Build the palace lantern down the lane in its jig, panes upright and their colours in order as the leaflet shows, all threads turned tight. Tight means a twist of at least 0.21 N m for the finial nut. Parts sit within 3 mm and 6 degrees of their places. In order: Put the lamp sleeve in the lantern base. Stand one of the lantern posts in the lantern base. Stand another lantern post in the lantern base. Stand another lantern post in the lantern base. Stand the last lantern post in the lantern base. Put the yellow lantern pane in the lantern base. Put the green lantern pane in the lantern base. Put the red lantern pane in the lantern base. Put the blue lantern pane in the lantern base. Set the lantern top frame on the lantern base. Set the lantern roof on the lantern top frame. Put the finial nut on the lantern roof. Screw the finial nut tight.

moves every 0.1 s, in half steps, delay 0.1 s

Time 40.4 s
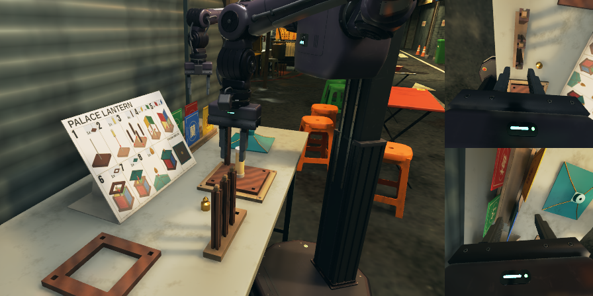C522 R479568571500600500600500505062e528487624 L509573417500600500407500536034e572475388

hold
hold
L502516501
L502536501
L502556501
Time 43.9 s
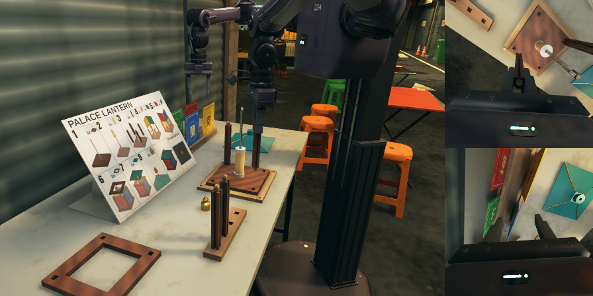C522 R479568572500600500600500505062e528487624 L532572472500600499494501600017e544470411

L541516591502556501500
L534528572500544500500
L521534542500528500500
L509532516502514501500
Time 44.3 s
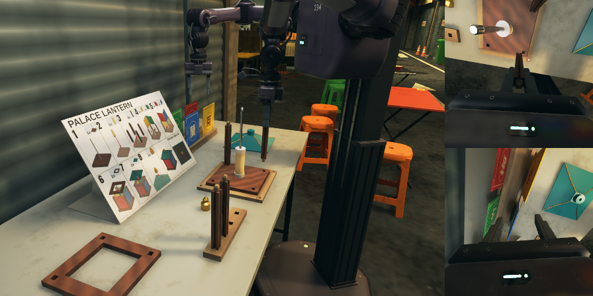C522 R479568572500600500600500505062e528487624 L540577492500600499533501594017e533474428

L504518501
hold
hold
hold
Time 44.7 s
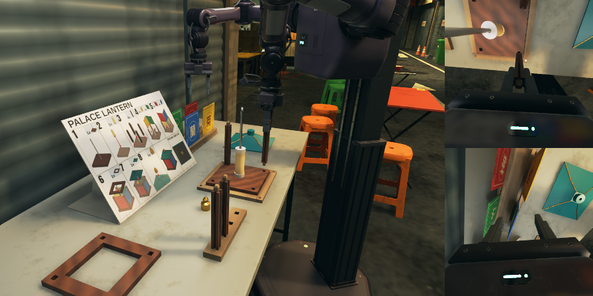C522 R479568571500600500600500505062e528487624 L541580492499600500536501593017e532476429

L502514501
L501528498
L501530498
L503526499
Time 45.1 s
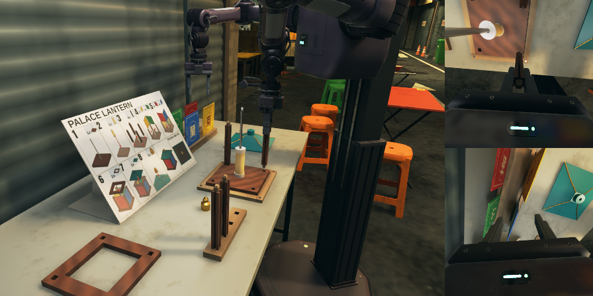C522 R479568572500600500600500505062e528487624 L540584492499600499536501593017e531479430

L503522497e496510505
L503518499e497508503
L503510499500500500500e498506499
Le499502502
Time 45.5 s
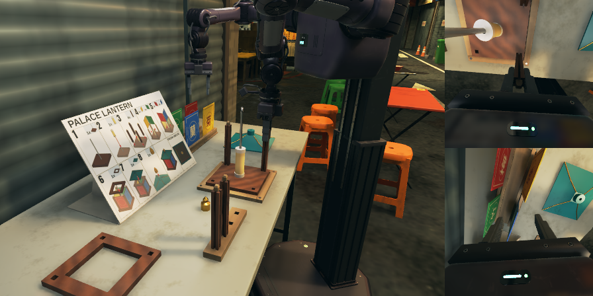C522 R479568572500600500600500505062e528487624 L541589492499600500536501593017e531481431

hold
hold
L503504499500500500517
hold
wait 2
